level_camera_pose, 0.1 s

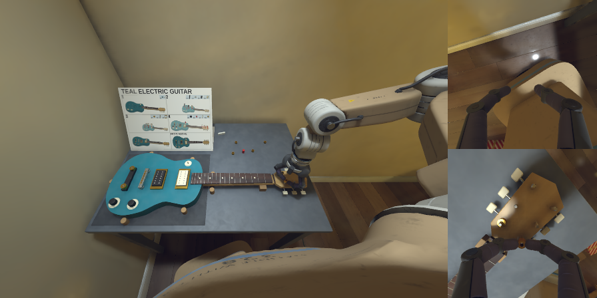R 245 531 292, 1 100 0, 65 0 -76, 9, tips 0 -14 129, 0 11 130. L -321 917 -164, 0 100 0, 22 0 98, 40, tips 0 28 146, 0 -28 147. Base. Head -20 49. Camera 1347, 0 75 66, 100 0 0
R561633323501600500565500424009t500500500i500500500 L420729209500600500522500598040t500500500i500500500 B500500500 E500500

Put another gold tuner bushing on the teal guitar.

R561634323501600500565500424000t500504498i500493497
